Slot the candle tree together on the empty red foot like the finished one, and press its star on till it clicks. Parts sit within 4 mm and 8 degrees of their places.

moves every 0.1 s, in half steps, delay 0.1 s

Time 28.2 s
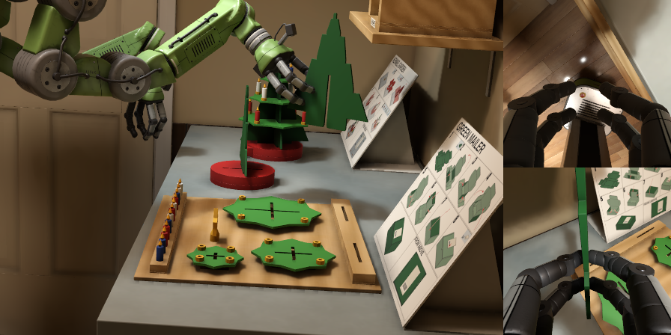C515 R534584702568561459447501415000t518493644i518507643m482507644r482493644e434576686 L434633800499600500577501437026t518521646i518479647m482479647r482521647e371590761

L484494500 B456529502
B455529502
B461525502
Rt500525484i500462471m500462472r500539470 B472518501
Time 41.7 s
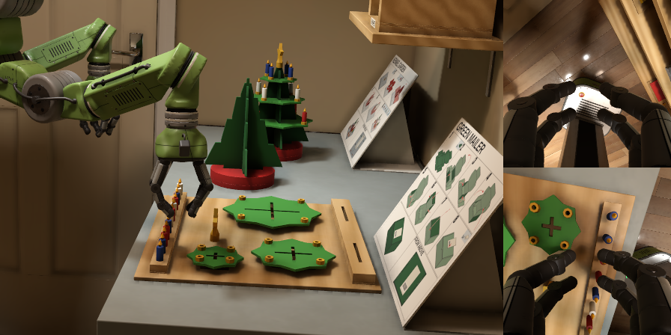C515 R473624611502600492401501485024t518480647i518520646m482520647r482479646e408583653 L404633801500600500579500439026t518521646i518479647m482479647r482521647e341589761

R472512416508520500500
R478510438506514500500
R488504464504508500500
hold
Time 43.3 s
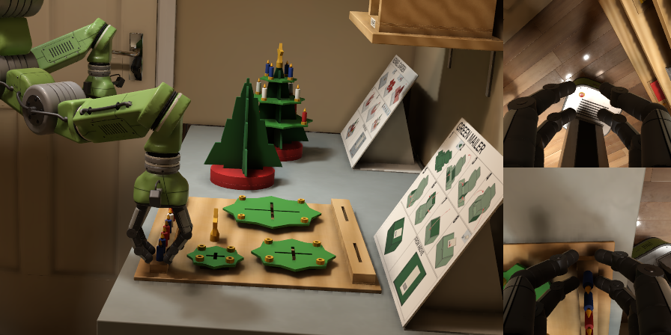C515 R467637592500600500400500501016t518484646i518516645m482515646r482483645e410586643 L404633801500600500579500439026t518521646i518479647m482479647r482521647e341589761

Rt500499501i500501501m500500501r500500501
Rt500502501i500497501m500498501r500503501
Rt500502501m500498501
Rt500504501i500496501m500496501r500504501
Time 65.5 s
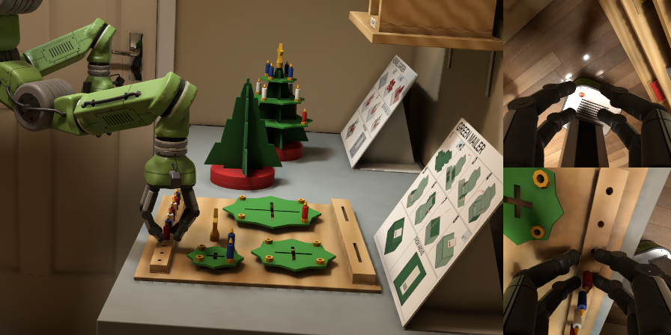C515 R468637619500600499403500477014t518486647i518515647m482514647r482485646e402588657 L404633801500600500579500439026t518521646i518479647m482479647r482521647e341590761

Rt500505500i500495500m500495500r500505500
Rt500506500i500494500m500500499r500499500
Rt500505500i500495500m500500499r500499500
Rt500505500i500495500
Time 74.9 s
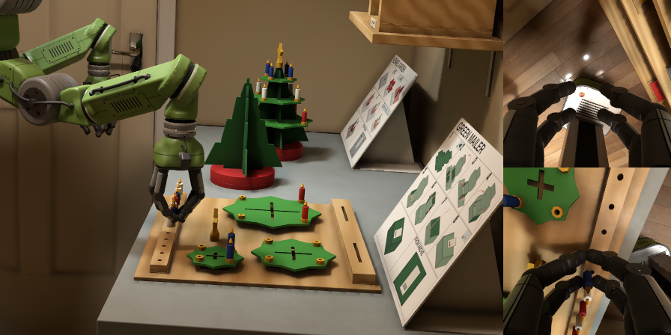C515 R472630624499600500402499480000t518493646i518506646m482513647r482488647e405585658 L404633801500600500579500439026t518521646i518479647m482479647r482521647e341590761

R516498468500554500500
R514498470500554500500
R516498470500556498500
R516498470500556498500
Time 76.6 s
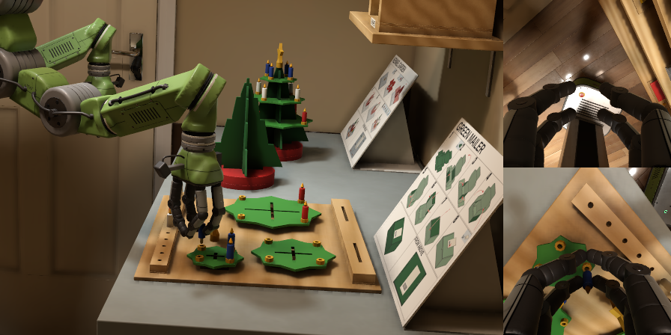C515 R481631608500600502430499571000t518493646i518506646m482513647r482488647e418588646 L404633801500600500579500439026t518521646i518479647m482479647r482521647e341590761

R498508500500500500500
R498508502
hold
hold
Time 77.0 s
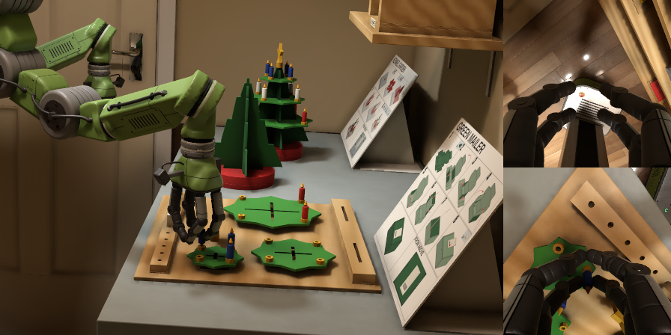C515 R481634608500600503430498571000t518493646i518506646m482513647r482488647e418589646 L404633801500600500579500439026t518521646i518479647m482479647r482521647e341590761

hold
R498498500t500501499m500494497
R498500500t500498500i500501499m500497498r500503498
R498502500t500492500i500508500m500503499r500497499
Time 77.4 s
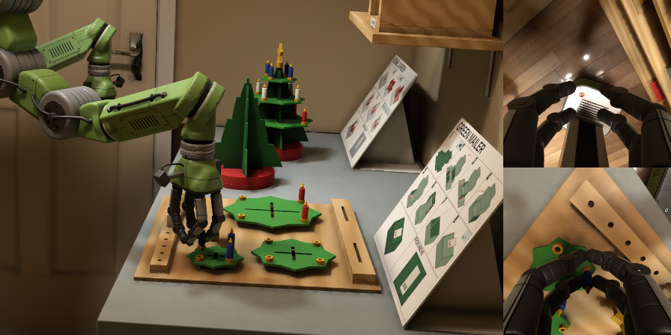C515 R481634608500600503430498571000t518493646i518506646m482513647r482488647e418589646 L404633801500600500579500439026t518521646i518479647m482479647r482521647e341590761

Rt500489501i500513501m500506500r500494500
Rm500506500r500493500
R496492500
R496476500m500502500r500498500
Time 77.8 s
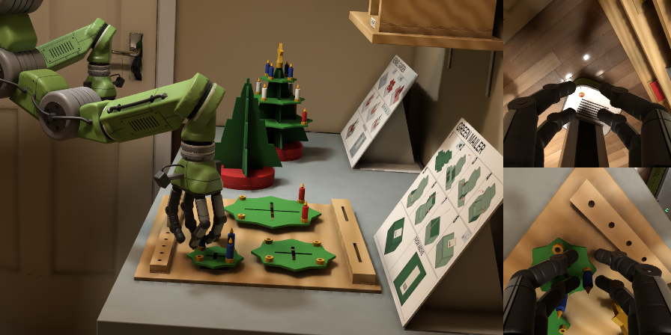C515 R481635608500600503430498571019t518482647i518517647m482518647r482482646e418589646 L404633801500600500579500439026t518521646i518479647m482479647r482521647e341590761

R498460504t500499500r500499500
R502450526498496496500 L498498500
R504448550496490492500 L498496500
R506452574494486490500
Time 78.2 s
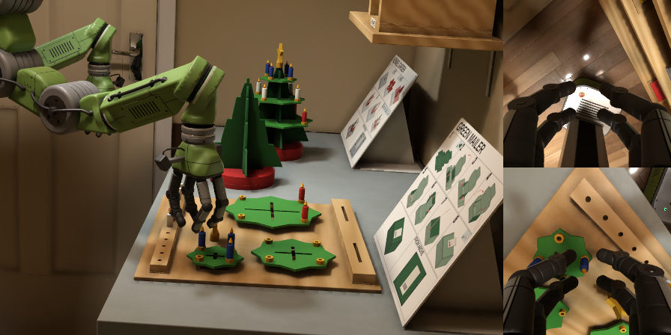C515 R482627611502600502428500570022t518481647i518519647m482519647r482481646e417587647 L404633801500600500579500439026t518521646i518479647m482479647r482521647e341590761

R508454590494486488500 L496496500
R510460596494484486500
R508464598496484486500t500499500i500501500m500501500 L498496498
R508468600498484488500
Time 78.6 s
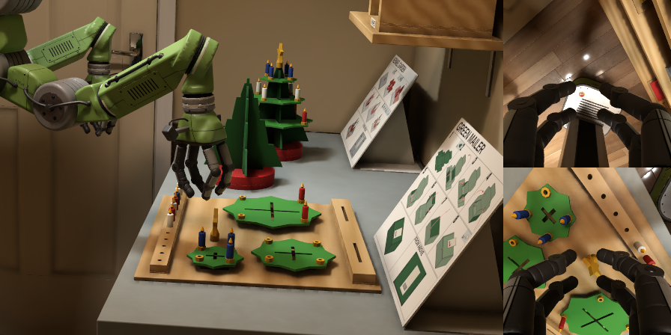C515 R484617630512599497421511561022t518481647i518519647m482519647r482480646e412587656 L404632801500600500579500439026t518521646i518479647m482479647r482521647e341590761

R508472600500482488500 L500498500500500498500
R506476602500482488500
R504480602500484488500r500499500
R504484602502484490500 L498500500
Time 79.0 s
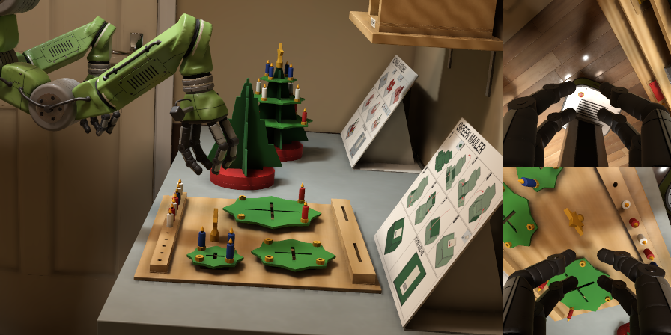C515 R486612652521598498416519550024t518480647i518520647m482520647r482480646e408589664 L404632801500600500579500439026t518521646i518479647m482479647r482521647e341590761

R504490594504484492500 L500502500
R502494574504486494500
R500496550502490496500
R498498524
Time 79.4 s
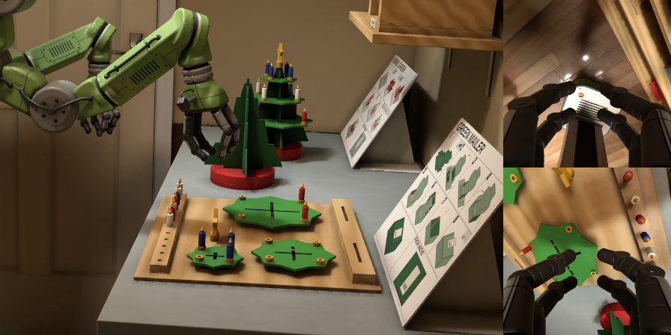C515 R488610670527596502412524542024t518480647i518520647m482520647r482480647e406591669 L405632801500600500579500439026t518521646i518479647m482479647r482521647e341590761

hold
hold
hold
hold
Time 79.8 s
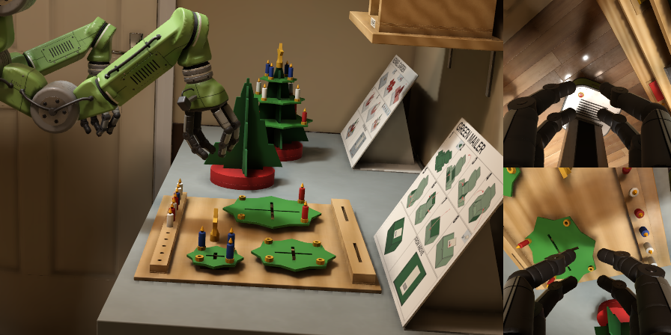C515 R488610672527596502412524541024t518480647i518520647m482520647r482480647e406591670 L405632801500600500579500439026t518521646i518479647m482479647r482521647e341590761

hold
hold
R500500498
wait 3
B499498500
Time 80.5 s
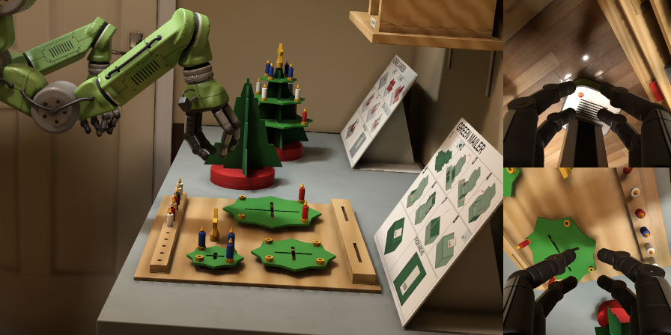C515 R488610672527596502412524541024t518480647i518520647m482520647r482480647e406592670 L405632801500600500579500439026t518521646i518479647m482479647r482521647e341590761

B496491500
B493481500
L498496494502500500500 B489471500
B485462499
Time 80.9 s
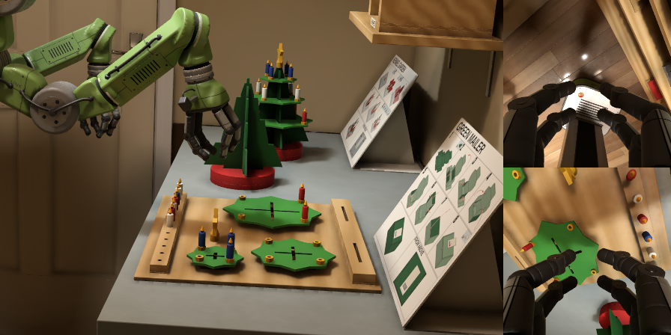C515 R488610668527596502412524541024t518480647i518520647m482520647r482480647e407592666 L405633796501600499579499439026t518521646i518479647m482479647r482521647e342590757

R500502490502500500500 B481455499
B479448500
R498498498 B477443500
R500498500 B476440499
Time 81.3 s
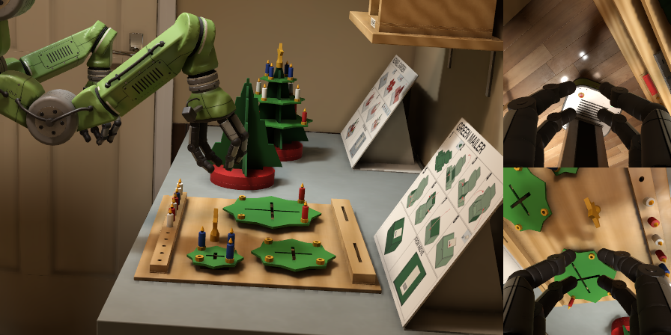C515 R492610645527596502412524541024t518480647i518520647m482520647r482480647e410592646 L409632774500600500579500439026t518521646i518479647m482479647r482521647e345590737

B475439499
L500500498 B475439499
B475440500
B477442500
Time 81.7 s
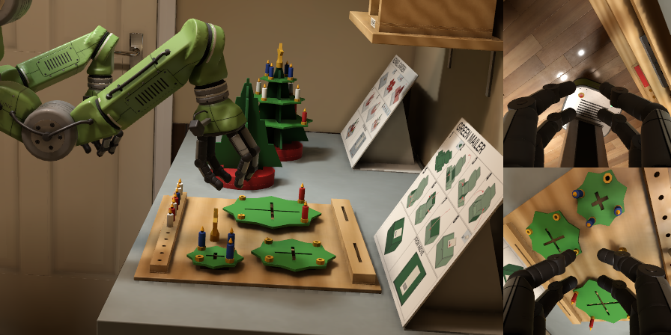C515 R498610616527596502412524541024t518480647i518520647m482520647r482480647e415592618 L415632745500600500579500439026t518521646i518479647m482479647r482521647e350590710

B479447500
B481454499
B484461499
B488469499
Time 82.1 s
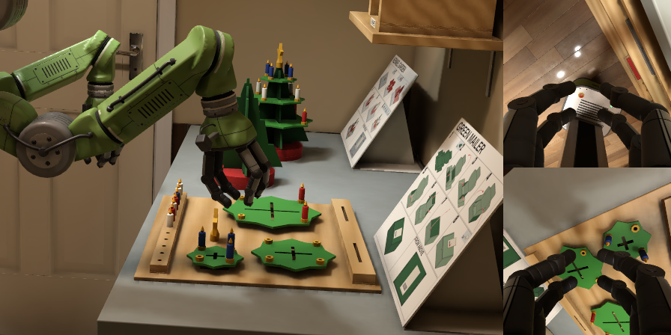C515 R502610592527596503412524541024t518480647i518520647m482520647r482480647e419592593 L419632722500600501579500439026t518521646i518479647m482479647r482521647e355590685

B492479500
B495489500
hold
hold
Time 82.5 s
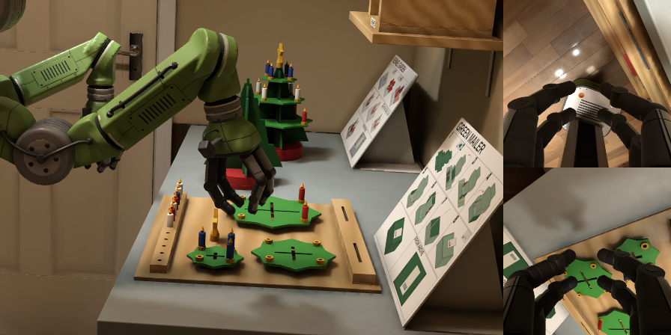C515 R503610584527596503412524541024t518480647i518520647m482520647r482480647e421592583 L420632713500600501579500439026t518521646i518479647m482479647r482521647e357590675

hold
hold
hold
R494500516500496502500
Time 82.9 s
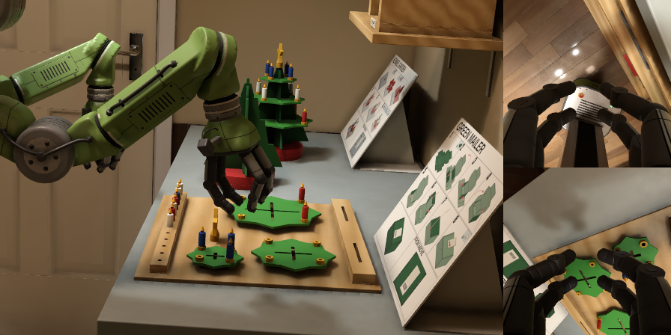C515 R503610585527596502412524541024t518480647i518520647m482520647r482480647e421592583 L420633714500600500579500439026t518521646i518479647m482479647r482521647e357590675

R488502544502492504500e492488510 L498500500e502502500
R478504572502488506500
R470508590500484508500 L498500506
R460514596500482510500
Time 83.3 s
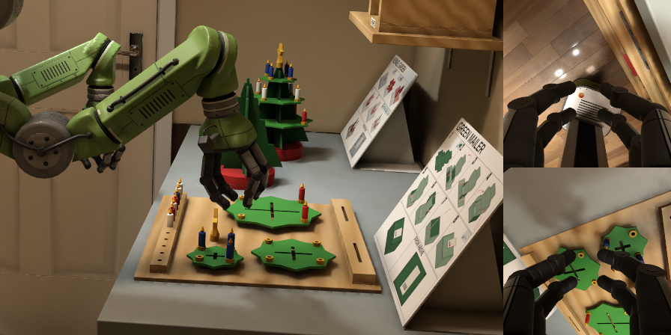C515 R500611596524597505409520535024t518480647i518520647m482520647r482480647e420590585 L420633714500600501579500439026t518521646i518479647m482479647r482521647e357590675

R454516594500480510500
R446524588498480512500 L496500500
R442528584498480514500
R436532578496480514500
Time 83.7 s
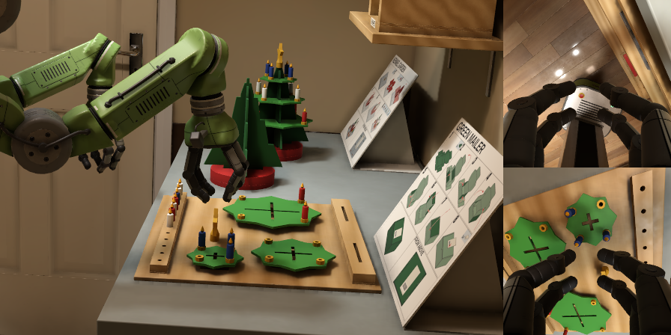C515 R489616616515599505403513521024t518480647i518520647m482520647r482480647e416589589 L420633715500600500579500439026t518521646i518479647m482479647r482521647e357590675

R432534574496480514500 L498500498
R428538566494480514500
R430538558494482512500
R444530542496486510500
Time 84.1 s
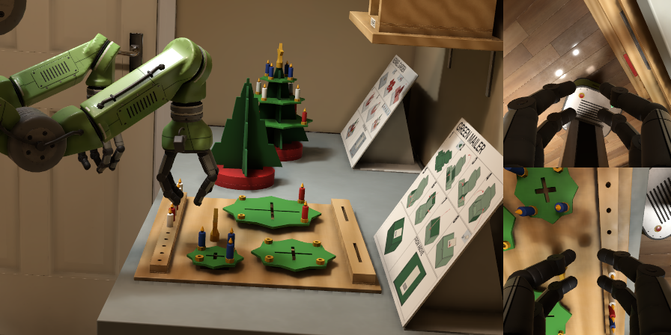C515 R475624631504600502400504506024t518480647i518520647m482520647r482480647e412590592 L420633715500600500579500439026t518521646i518479647m482479647r482521647e357590675

R460520526498490508500 L496500498500500502500
R478510512
hold
R500498498500500500500
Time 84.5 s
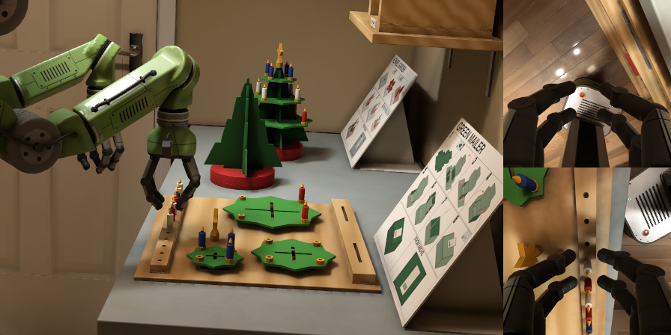C515 R467628636500600500400500501024t518480647i518520647m482520647r482480647e409591593 L420633715499600500579501439026t518521646i518479647m482479647r482521647e357590675

hold
hold
R498518504r500501500
R498538506t500503500i500497500m500497500r500503500e498518500
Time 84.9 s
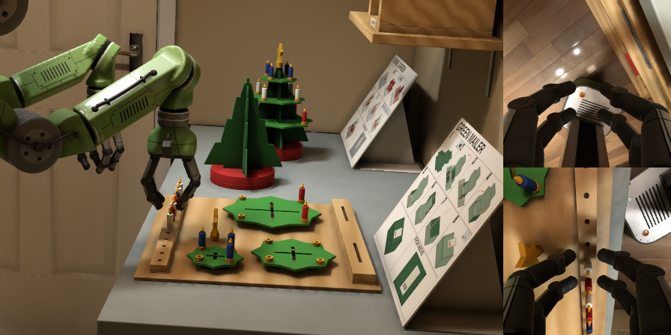C515 R468628636500600500400500501024t518480647i518520647m482520647r482480647e409591593 L420633715499600500579501439026t518521646i518479647m482479647r482521647e357590675

R498546504t500504499i500495499m500495499r500504499e494514496
R498542500t500506498i500491497m500491497r500507498e492510494
R498524498t500501500i500499500m500499500r500501500e496508496
R498508498
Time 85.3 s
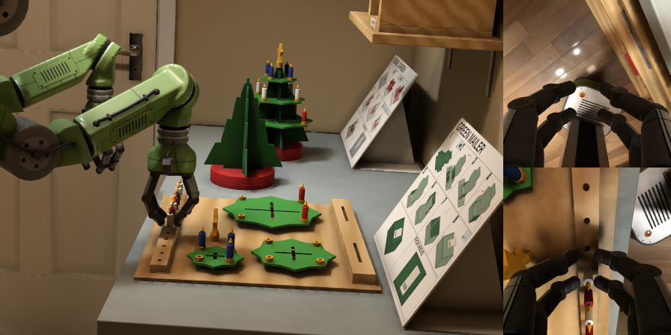C515 R468637637500600500400500500013t518485646i518514645m482514645r482484645e408594592 L420633715499600500579501439026t518521646i518479647m482479647r482521647e357590675

Rt500498501
Rt500502500i500498500m500499500r500501500
Rt500505500i500495500m500495500r500504500
hold
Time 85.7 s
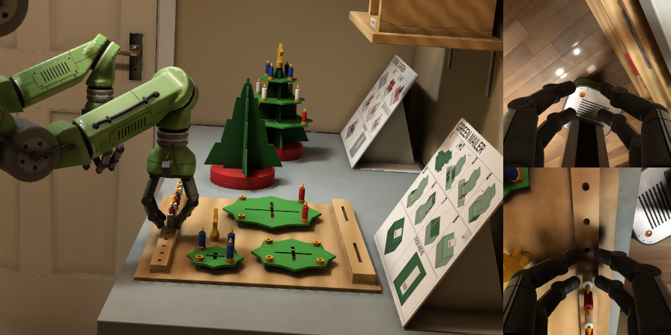C515 R468637637500600500400500501015t518484647i518515647m482516646r482484646e408594592 L420633715499600500579501439026t518521646i518479647m482479647r482521647e357590675

Rt500505500i500495500m500496500r500504500
Rt500505500i500495500m500498500r500504500
Rt500505500i500495500m500500499r500499500
Rt500505500i500495500m500500499r500499500
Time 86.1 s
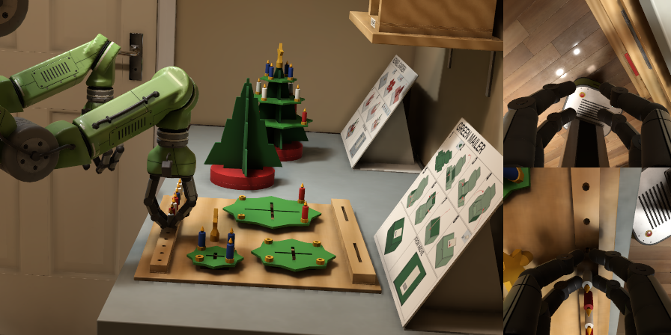C515 R468637637500600500400500501002t518491647i518509647m482513647r482487647e408594592 L420633715499600500579501439026t518521646i518479647m482479647r482521647e357590675

Rt500501499i500499499m500497499r500502499
R498498498t500503498i500495497m500492498r500508498
R498490498t500503498i500493497m500491498r500509497
R498482500i500494497m500492497r500509497
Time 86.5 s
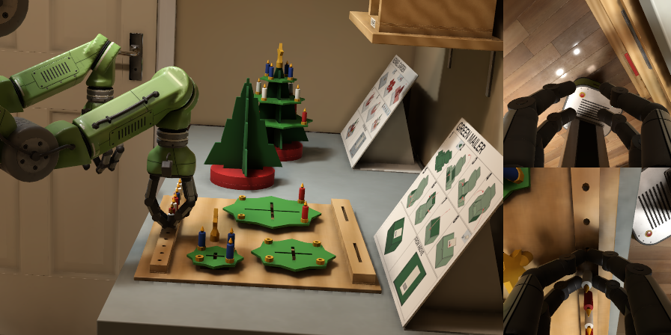C515 R467637637500600500400500501000t518493646i518507646m482512646r482487647e408594592 L420633715499600500579501439026t518521646i518479647m482479647r482521647e357590675

R500468500t500502499i500497499m500495498r500506498
R506454498
R532448488e524456510 Le500502500
R562448476
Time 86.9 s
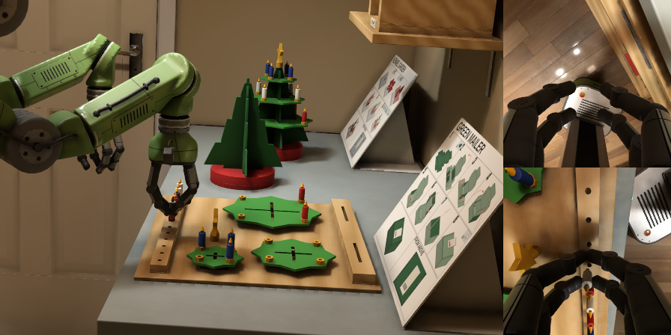C515 R469630637500600500400500500000t518493646i518506646m482512647r482487647e409591593 L420633715499600500579501439026t518521646i518479647m482479647r482521647e357590675

R584446468
R592448466
R596454462
R598464458
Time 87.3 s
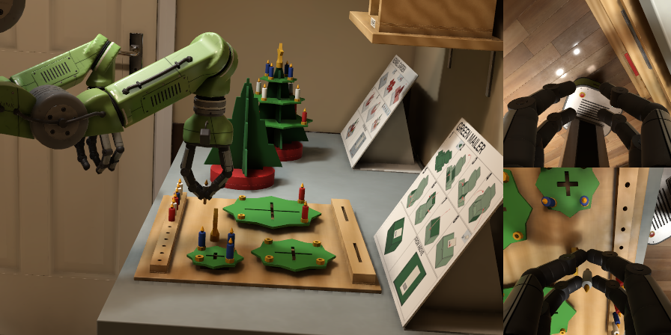C515 R487619630499600500400499501000t518493646i518506646m482512647r482487647e420581596 L420633715499600500579501439026t518521646i518479647m482479647r482521647e357591675

R598484454
R598504450
R598520448
R596528444
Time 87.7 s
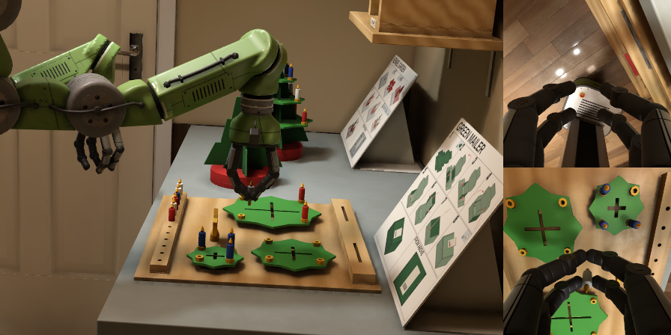C515 R509617620499600500400499500000t518493646i518506646m482512647r482487647e437575597 L420633715499600500579501439026t518521646i518479647m482479647r482521647e357591675

R590534440
R584536436e560486478 Le502502502
R576536430e556484474
R568536430e554492472 L498498500e502494502
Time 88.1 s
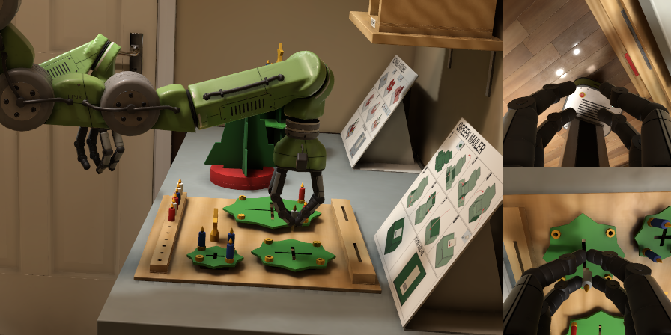C515 R528624607498600500400498500000t518493646i518506646m482512647r482487647e452572594 L420633714499600500579501438026t518521646i518479647m482479647r482521647e357591675

R554530444
R536518462
R516510480
hold
